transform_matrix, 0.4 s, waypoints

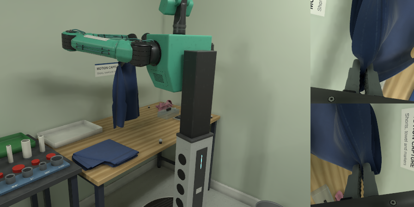R 511 11 516, 63 12 -77, 74 22 64, 5. L 481 141 510, 65 7 -76, -73 -23 -64, 9. Base. Camera -973 931 702, 77 -58 -27, -60 -80 3
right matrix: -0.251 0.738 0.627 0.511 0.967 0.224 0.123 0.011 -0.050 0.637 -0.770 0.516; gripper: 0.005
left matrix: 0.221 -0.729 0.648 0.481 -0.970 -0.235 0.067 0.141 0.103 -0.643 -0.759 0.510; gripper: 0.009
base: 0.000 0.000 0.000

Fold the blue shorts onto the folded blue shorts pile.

right matrix: -0.247 0.718 0.650 0.511 0.954 0.297 0.034 0.029 -0.169 0.629 -0.759 0.531; gripper: 0.000
left matrix: 0.218 -0.706 0.673 0.480 -0.949 -0.313 -0.021 0.157 0.226 -0.635 -0.739 0.509; gripper: 0.005
